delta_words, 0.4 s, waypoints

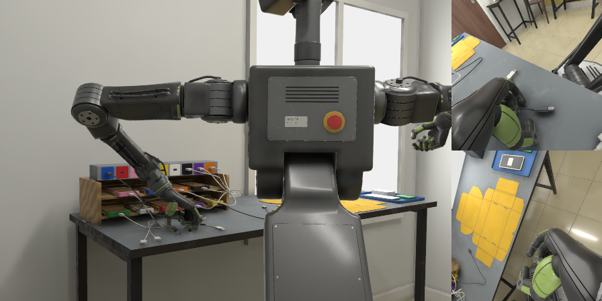R 638 37 1497, -91 42 1, 36 77 53, 8, tips 17 30 107, 18 64 108, 6 44 74, -10 40 66, -21 39 59. L -126 307 1287, 2 98 -17, -98 -1 -19, 16, tips 17 -25 107, 17 -69 108, 6 -43 73, -10 -40 63, -22 -39 58. Base. Camera 303, 0 5 100, 100 -1 0

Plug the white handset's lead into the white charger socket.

R right 0 open 1t500500500i500500500m500500500r500500500l500500500 L left 1 up 10 away 2 close 1t500499500i500501500m500500501r500500503l500500501 B500500500
